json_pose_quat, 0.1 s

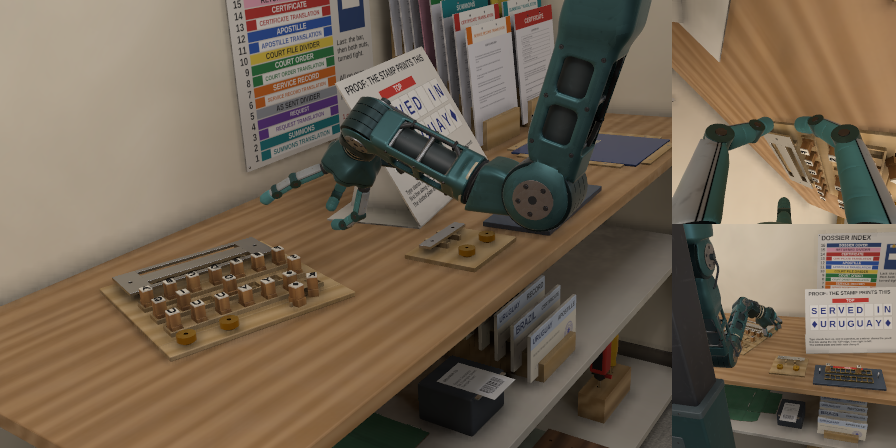R 569 -48 82, 55 -4 -84, -32 91 -25, 90, tips 0 -23 152, 20 12 153, -98 57 135. Base. Camera -237 947 519, 59 -74 -34, -80 -60 -8
{"arm": {"position": [0.569, -0.048, 0.082], "rotation": [0.276, -0.191, 0.939, -0.079], "gripper": 0.090, "thumb": [0.000, -0.023, 0.152], "index": [0.020, 0.012, 0.153], "middle": [-0.098, 0.057, 0.135]}, "base": [0.000, 0.000, 0.000]}

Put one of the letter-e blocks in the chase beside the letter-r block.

{"arm": {"position": [0.594, 0.012, 0.081], "rotation": [0.154, -0.263, 0.952, -0.028], "index": [0.020, 0.012, 0.152], "middle": [-0.099, 0.057, 0.134]}}
